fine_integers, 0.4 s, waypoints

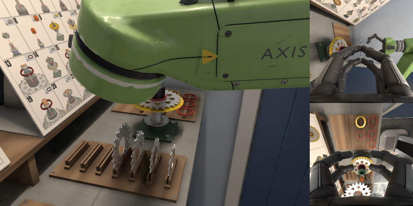R 514 -183 176, 0 0 -100, -100 1 0, 36, tips 18 -26 130, 18 26 130, -18 26 130, -18 -26 131. L 523 8 197, 22 -94 -25, -9 -28 96, 0, tips 18 4 145, 18 -7 146, -18 -7 145, -18 5 145. Base. Camera 397 435 300, 22 -89 -41, -97 -24 2
51443,-18290,17639,-22142,22270,-19,3595,1838,-2623,13046,1842,2572,13036,-1842,2580,13049,-1842,-2599,13087,52261,816,19680,18334,748,2639,0,1845,433,14542,1842,-735,14553,-1842,-682,14528,-1842,491,14540,0,0,0

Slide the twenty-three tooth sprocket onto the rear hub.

51453,-18308,17630,-22138,22270,-26,3644,1839,-2618,13046,1842,2548,13019,-1842,2646,13038,-1842,-2676,13078,50222,-3188,18123,18379,2878,2242,0,1845,-1528,13426,1842,2213,12723,-1842,2168,12807,-1842,-2375,12719,0,-15,-5
